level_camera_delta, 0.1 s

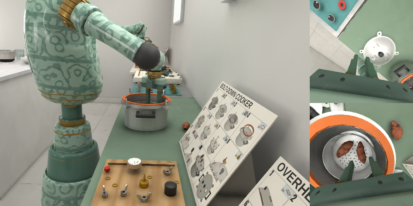R 5 305 1107, 1 100 1, 88 0 -48, 45. L -94 170 1575, 0 100 0, 52 0 -86, 22. Base. Camera 422, 1 27 96, 100 -4 0

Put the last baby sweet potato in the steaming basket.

R526458495499500501500 B500500500
